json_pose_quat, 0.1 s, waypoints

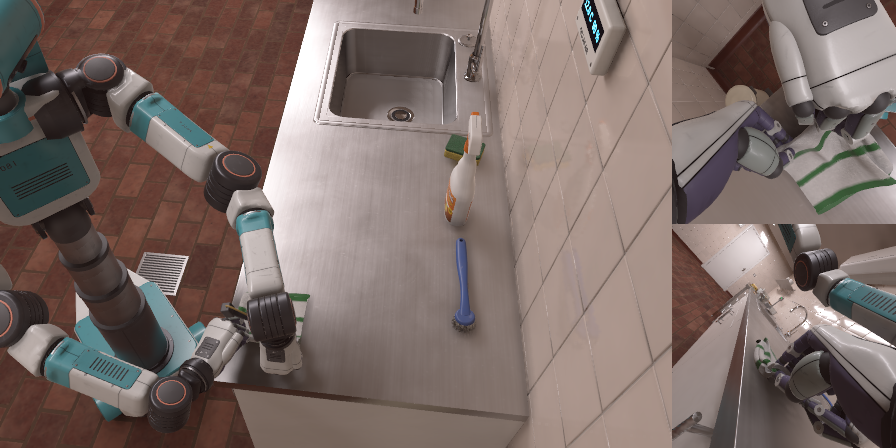R 534 160 35, -12 60 -80, -50 66 56, 0, tips 16 43 119, 24 57 122, 6 56 122, -8 28 65, -17 30 56. L 595 218 35, -50 50 -71, -50 50 71, 0, tips 16 -42 120, 24 -56 122, 6 -57 122, -8 -28 65, -17 -31 56. Camera 1073 -13 1052, -49 39 -78, 62 78 0
{"right": {"position": [0.534, 0.160, 0.035], "rotation": [0.029, -0.265, 0.910, 0.319], "gripper": 0.000, "thumb": [0.016, 0.043, 0.119], "index": [0.024, 0.057, 0.122], "middle": [0.006, 0.056, 0.122], "ring": [-0.008, 0.028, 0.065], "little": [-0.017, 0.030, 0.056]}, "left": {"position": [0.595, 0.218, 0.035], "rotation": [0.146, 0.355, -0.853, -0.354], "gripper": 0.000, "thumb": [0.016, -0.042, 0.120], "index": [0.024, -0.056, 0.122], "middle": [0.006, -0.057, 0.122], "ring": [-0.008, -0.028, 0.065], "little": [-0.017, -0.031, 0.056]}}

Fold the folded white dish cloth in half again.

{"right": {"position": [0.553, 0.142, 0.035], "rotation": [0.045, -0.242, 0.915, 0.319], "gripper": 0.001, "thumb": [0.017, 0.051, 0.116], "index": [0.023, 0.052, 0.120], "middle": [0.006, 0.052, 0.120], "ring": [-0.008, 0.029, 0.064], "little": [-0.016, 0.030, 0.057]}, "left": {"position": [0.612, 0.202, 0.035], "rotation": [0.145, 0.355, -0.853, -0.354], "gripper": 0.001, "thumb": [0.016, -0.053, 0.116], "index": [0.023, -0.050, 0.120], "middle": [0.006, -0.052, 0.119], "ring": [-0.008, -0.028, 0.064], "little": [-0.016, -0.031, 0.058]}}
